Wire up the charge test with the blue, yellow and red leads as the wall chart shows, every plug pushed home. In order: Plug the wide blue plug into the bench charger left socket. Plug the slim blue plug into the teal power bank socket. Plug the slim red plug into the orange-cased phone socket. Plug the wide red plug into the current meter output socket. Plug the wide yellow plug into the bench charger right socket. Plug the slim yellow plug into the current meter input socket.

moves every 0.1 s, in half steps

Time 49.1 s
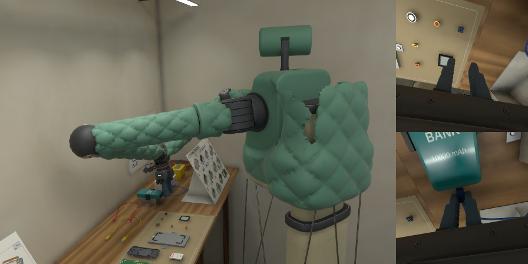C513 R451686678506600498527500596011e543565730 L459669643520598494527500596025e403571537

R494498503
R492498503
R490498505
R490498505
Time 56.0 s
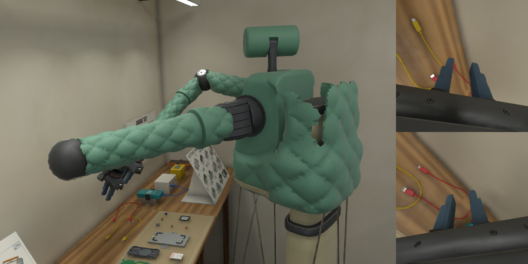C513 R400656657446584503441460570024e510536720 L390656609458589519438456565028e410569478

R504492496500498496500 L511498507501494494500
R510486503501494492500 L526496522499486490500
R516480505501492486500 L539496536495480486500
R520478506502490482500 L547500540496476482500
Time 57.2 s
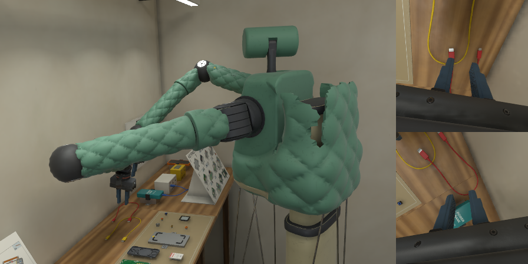C513 R409649660477597501416479549024e511524717 L406671623490599509403488523028e402577498

R528498504509488485500 L519550516508472481500
R528498504509488485500 L515546511508472483500
R524496504507490487500 L513538507507478487500
R518496506505492490500e489512493 L511528507507484491500
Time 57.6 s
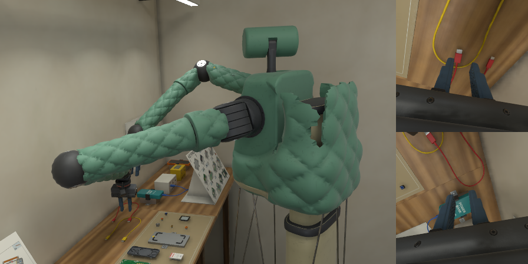C513 R414649661486599505410485541024e511524717 L408681625499599513400499505028e402583500

R512496505 L508512505504492496500
hold
hold
L502496500500500500500
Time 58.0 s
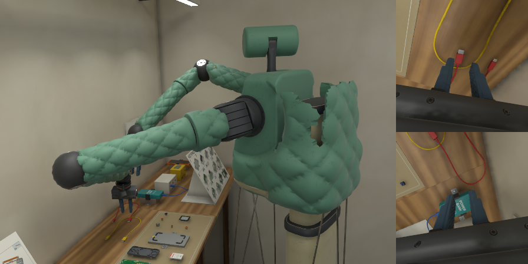C513 R415649661487599506410486540024e511523716 L409682626500599514400500503028e403583500

L502496500
hold
R502498496 L502496498
R501498494 L500496496
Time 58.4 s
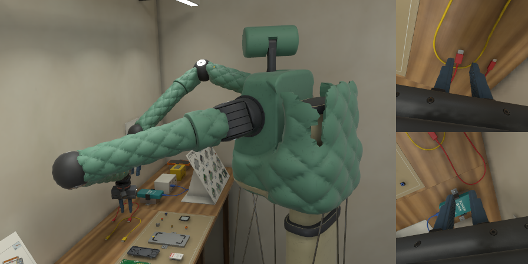C513 R414649661487599506410486540024e510523716 L408682626500599514400500503028e403583500

hold
L502496498
hold
hold
Re493532505
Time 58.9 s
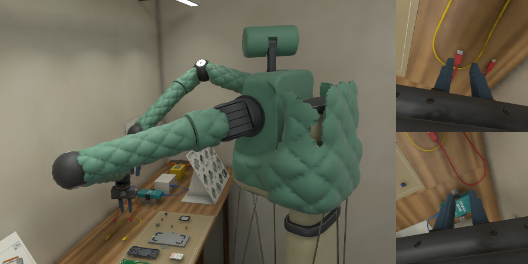C513 R414649661487599506410486540024e510523716 L408682625500599514400500503028e403583499

Re502554522
Re505578533
R504498500e507588535
Re507586531
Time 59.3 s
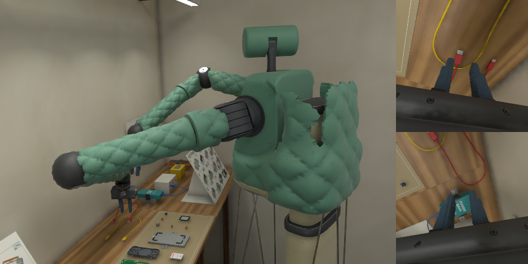C513 R414649661487599506410486540024e513534723 L408682625500599514400500503028e403583499

R502498498500498500500e506586525
R502498498e506584521
Re503566512
R504496500
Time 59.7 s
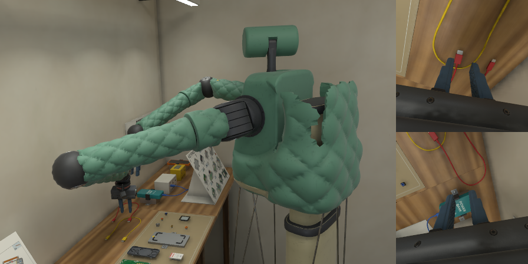C513 R414649661488599506409486540024e516547728 L408682625500599514400500503028e403583499

hold
hold
hold
L505512512
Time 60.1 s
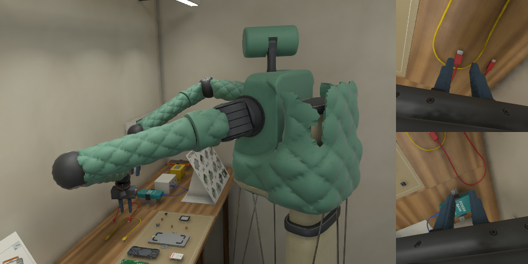C513 R414649661487599506409486540024e516547728 L408682625500599514400500503028e403583499

L508528525500502500496
L511540535
L509542533500502500500
L508542525
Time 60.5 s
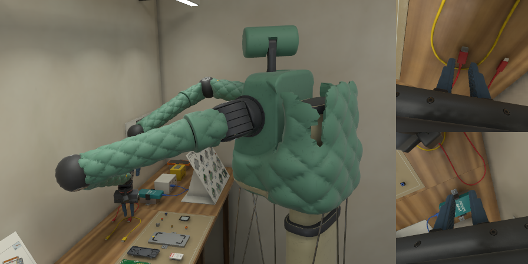C513 R414649661488599506409486540024e516547728 L410691632501599514400500504024e401588507

L503536510e497520530
L504524502e498512522
L502514498
hold
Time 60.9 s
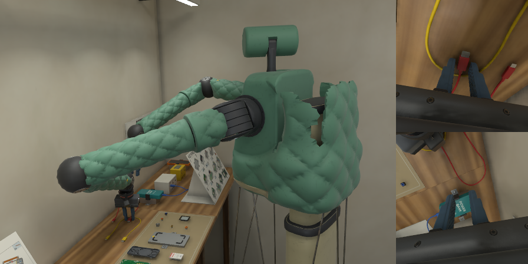C513 R414649660487599506409486540024e516547728 L410697633501599514400500504023e401590510

hold
L504498500500500500476
hold
hold
hold
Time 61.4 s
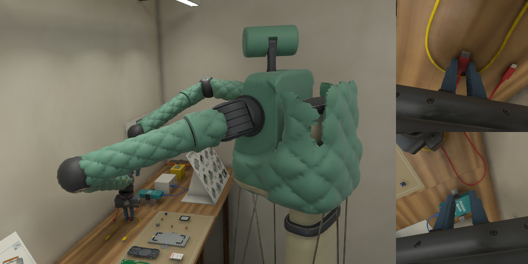C513 R414649661487599506409486540024e516547728 L410697633501599514400500504015e401591510

hold
hold
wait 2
R496496502 L512486495500500502500
R486498503500496500500 L527474488499500506500
